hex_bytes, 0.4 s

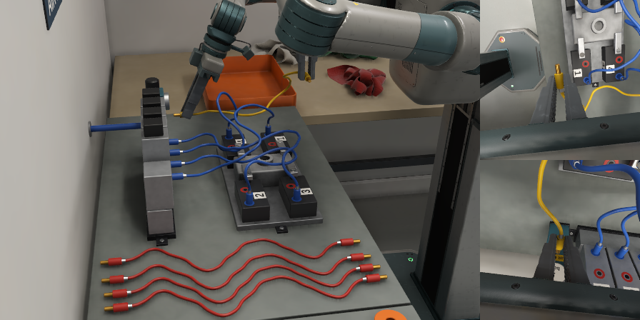R -134 612 1367, -41 91 -6, 15 0 -99, 13. L 159 503 1342, 2 100 -6, -99 1 -17, 13. Base. Camera 1583, 0 48 88, 100 0 0

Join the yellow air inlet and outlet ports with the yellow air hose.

81C7F58A7800800800FF5BB39AD7D47D1841D36FFF800800800
